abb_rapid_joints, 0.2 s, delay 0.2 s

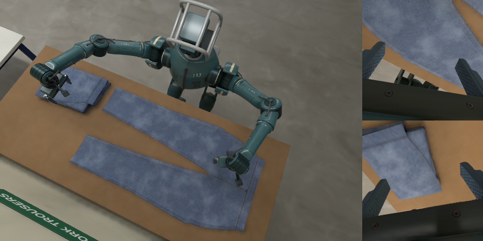R joints 133 43 -119 44 -85 112 -98, 502 -508 299, -1 -23 -97, 100 -1 -1, 110. L joints 138 45 -132 70 -51 106 41, 466 359 225, -19 -9 -98, 42 -91 0, 110. Torso joints 246. Base. Camera 668 210 1181, -29 -13 -95, -41 91 0
T_ROB_R: MoveAbsJ [133.0,43.0,-119.0,43.8,-84.5,112.4,-98.2], vmax, fine, tool0;
T_ROB_R: g_MoveTo 110.0;
T_ROB_L: MoveAbsJ [138.1,45.0,-132.4,70.5,-50.6,105.9,41.4], vmax, fine, tool0;
T_ROB_L: g_MoveTo 110.0;
Set_torso [246.0];
Set_base [0.0,0.0,0.0];

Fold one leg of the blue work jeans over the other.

T_ROB_R: MoveAbsJ [133.3,43.2,-119.0,44.4,-84.6,112.5,-97.9], vmax, fine, tool0;
T_ROB_L: MoveAbsJ [138.3,45.2,-132.4,70.8,-50.7,105.9,41.5], vmax, fine, tool0;
Set_base [36.9,-12.0,0.1];
